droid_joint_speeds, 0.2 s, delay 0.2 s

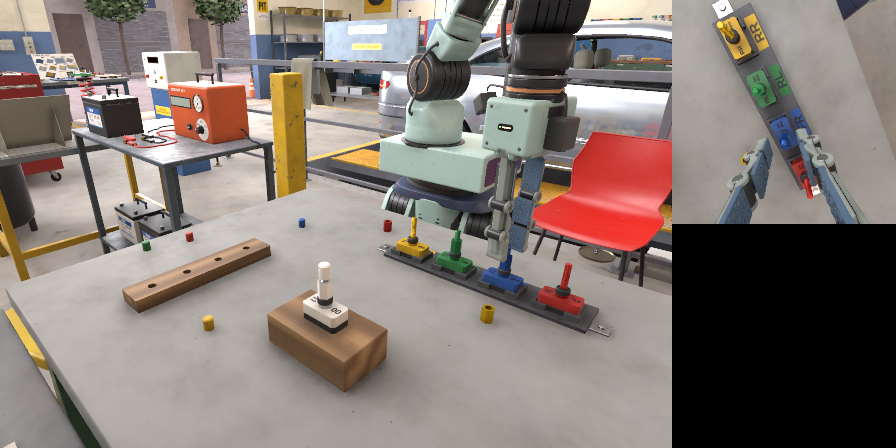R joints -68 32 -33 101 21 54 127, 393 336 961, 0 0 -100, -98 19 0, 34. Torso joints 358. Base. Camera 917 512 1201, -67 -63 -39, -68 73 -1

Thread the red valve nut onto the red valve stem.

[0.34, -0.55, 0.27, 0.52, -0.41, -0.09, -1.79, 0.75, 0.000, 0.000, 0.000, 0.00]
